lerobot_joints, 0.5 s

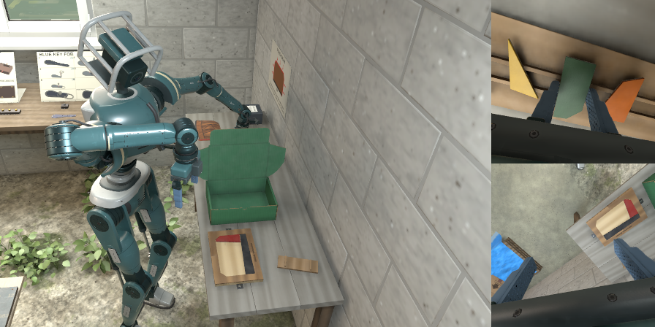R joints -20 132 35 108 -50 86 -143, 387 -284 1248, 0 0 -100, 0 100 0, 110. L joints 47 73 -98 46 -59 47 -7, 293 674 788, -1 0 -100, 51 -86 0, 39. Torso joints 494. Base. Camera 780 -1168 2064, -19 78 -59, 96 28 6
{"right_j1.pos": -19.8, "right_j2.pos": 131.9, "right_j3.pos": 35.1, "right_j4.pos": 108.3, "right_j5.pos": -50.4, "right_j6.pos": 85.5, "right_j7.pos": -143.1, "right_grip.pos": 100, "left_j1.pos": 46.8, "left_j2.pos": 73.1, "left_j3.pos": -98.2, "left_j4.pos": 46.2, "left_j5.pos": -59.3, "left_j6.pos": 47.3, "left_j7.pos": -7.3, "left_grip.pos": 35, "t1.pos": 494.2, "forward.pos": 0.0, "left.pos": 0.0, "turn_left.pos": 0.0}

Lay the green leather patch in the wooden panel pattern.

{"right_j1.pos": -19.8, "right_j2.pos": 131.9, "right_j3.pos": 35.1, "right_j4.pos": 108.3, "right_j5.pos": -50.4, "right_j6.pos": 85.5, "right_j7.pos": -143.1, "right_grip.pos": 100, "left_j1.pos": 51.0, "left_j2.pos": 78.1, "left_j3.pos": -98.2, "left_j4.pos": 53.0, "left_j5.pos": -64.4, "left_j6.pos": 49.5, "left_j7.pos": -3.2, "left_grip.pos": 30, "t1.pos": 494.2, "forward.pos": 0.0, "left.pos": -0.1, "turn_left.pos": 0.0}
